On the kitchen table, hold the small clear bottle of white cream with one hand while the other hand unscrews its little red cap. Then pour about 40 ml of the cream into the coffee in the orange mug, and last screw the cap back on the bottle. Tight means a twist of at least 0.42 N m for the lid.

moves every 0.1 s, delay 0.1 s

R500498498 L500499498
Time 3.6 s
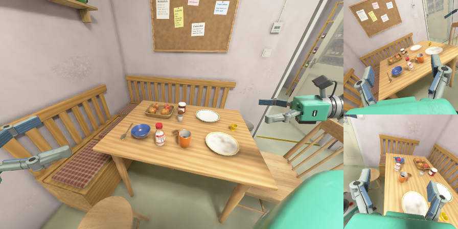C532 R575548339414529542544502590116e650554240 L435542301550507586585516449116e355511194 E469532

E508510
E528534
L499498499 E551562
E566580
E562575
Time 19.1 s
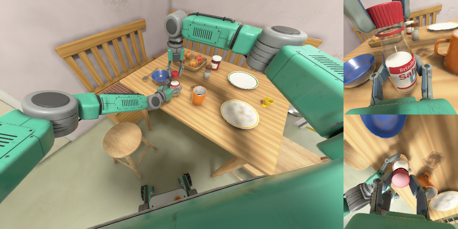C553 R503593390500600501599500517039e570539338 L505616392557518580581500442055e420563298 E486553

R500496498500480500500e496504500
R500497499500489500500e496504500
hold
hold
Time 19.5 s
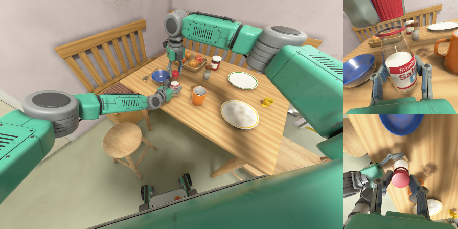C553 R503592391500600500591500541039e570539338 L505616392557518580581500442055e420563298 E486553

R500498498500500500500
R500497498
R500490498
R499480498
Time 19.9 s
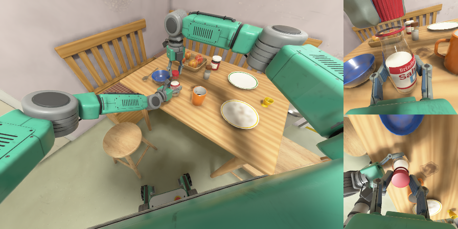C553 R503592390500600500591500541039e570539338 L505616392557518580581500442055e420563298 E486553

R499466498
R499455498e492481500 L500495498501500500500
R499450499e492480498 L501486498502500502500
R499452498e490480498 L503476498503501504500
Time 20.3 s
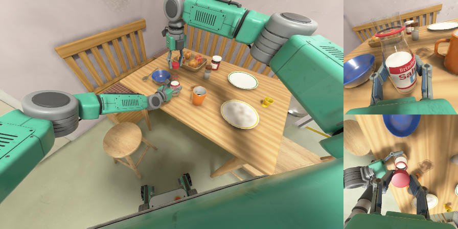C553 R503575390500600500591500541039e569530337 L505615392557518580581501442055e420562299 E486553

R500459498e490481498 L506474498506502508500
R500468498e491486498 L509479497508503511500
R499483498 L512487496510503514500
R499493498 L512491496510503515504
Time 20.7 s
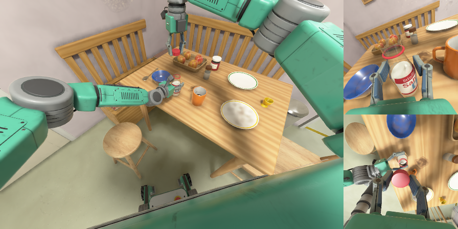C553 R503563390500600500591500541039e568525337 L508607392557518580579515440057e421554301 E486553

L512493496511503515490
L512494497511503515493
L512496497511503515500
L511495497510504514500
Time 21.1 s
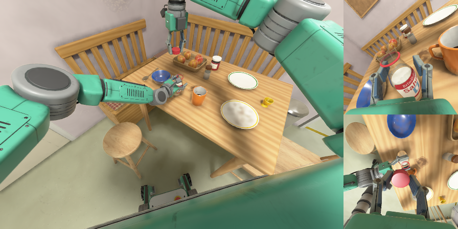C553 R503563390500600500591500541039e567524337 L513605391557518580569544442057e429547302 E486553

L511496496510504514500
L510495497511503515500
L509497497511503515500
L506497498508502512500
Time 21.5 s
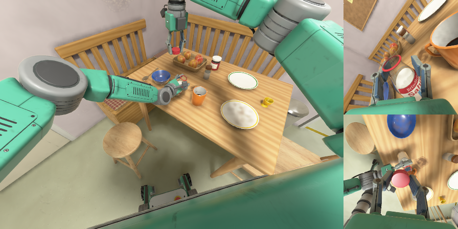C553 R503563390500600500591500541039e567524337 L517605390557518580556563446050e434544302 E486553

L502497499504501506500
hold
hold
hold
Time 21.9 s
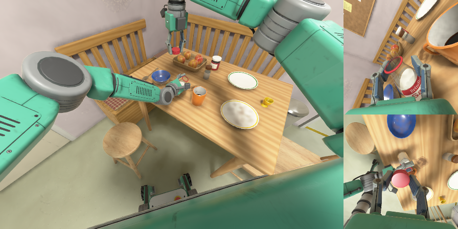C553 R503563390500600500591500541039e567524337 L518604391557518580550570449050e437542302 E486553

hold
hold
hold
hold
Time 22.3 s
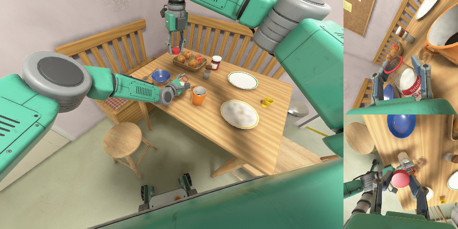C553 R503563390500600500591500541039e567524337 L518604391557518580550570449050e437542302 E486553

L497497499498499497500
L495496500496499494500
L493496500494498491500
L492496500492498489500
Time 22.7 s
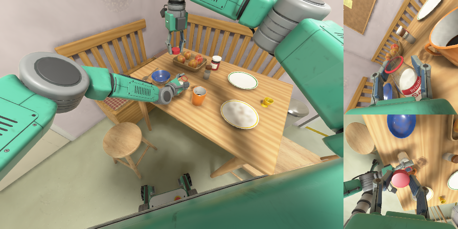C553 R503563390500600500591500541039e567524337 L517604391557518580554565447050e435542302 E486553

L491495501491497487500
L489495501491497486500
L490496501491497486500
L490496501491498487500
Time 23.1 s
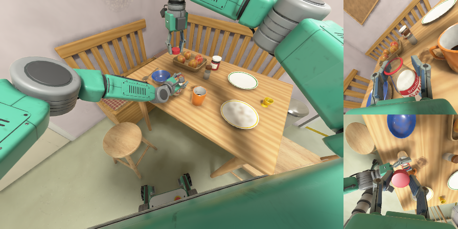C553 R503563390500600500591500541039e567524337 L513603392557518580568544442050e428545302 E486553

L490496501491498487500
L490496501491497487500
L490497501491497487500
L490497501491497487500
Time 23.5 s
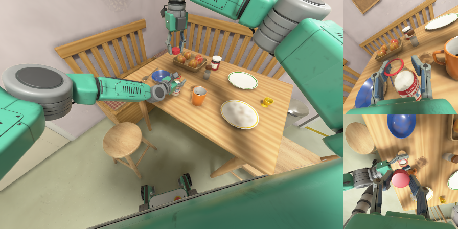C553 R503563390500600500591500541039e567524337 L510602393557518580576526440050e424548302 E486553

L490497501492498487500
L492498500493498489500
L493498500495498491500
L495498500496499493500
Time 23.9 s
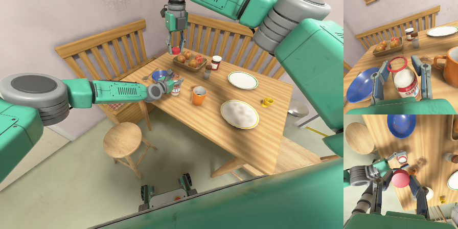C553 R503563390500600500591500541039e567524337 L506602394557517580581506441050e419552301 E486553

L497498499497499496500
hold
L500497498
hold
